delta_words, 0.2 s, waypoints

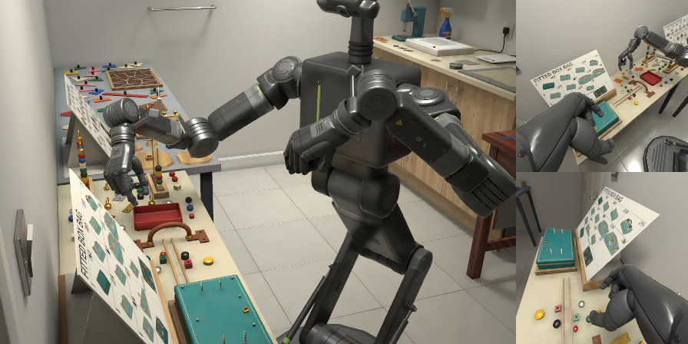R -290 631 1269, 38 92 -11, -27 0 -96, 29, tips 15 16 124, 15 77 126, 6 43 74, -10 41 66, -22 39 60. L 104 451 1039, 0 92 39, 100 -2 6, 29, tips 15 -16 124, 15 -78 125, 6 -44 74, -10 -41 66, -22 -39 59. Base. Camera 826, 0 41 91, 100 -1 0

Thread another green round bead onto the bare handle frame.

R left 5 down 57 away 1 close 1t500500500i500500500m500500500r500500500l500500500 L right 0 tipaway 0 open 1t500500500i500500500m500500500r500500500l500500500 B500500500
